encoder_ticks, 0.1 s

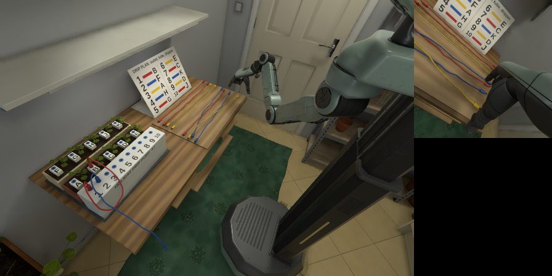R joints 56 38 84 28 -96 -48, 533 -483 902, 0 -7 -100, 100 0 0, 83, tips 19 -13 147, 19 125 148, 8 53 89, -13 48 80. Torso joints 570. Base. Camera 228 675 1613, 27 -64 -72, -88 -47 9
2683,2475,3006,2366,961,1504,83,19,-13,147,19,125,148,8,53,89,-13,48,80,570,0,0,2048

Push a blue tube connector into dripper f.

2665,2448,3070,2375,929,1563,74,19,-8,148,19,114,150,8,53,89,-13,48,80,570,0,0,2048
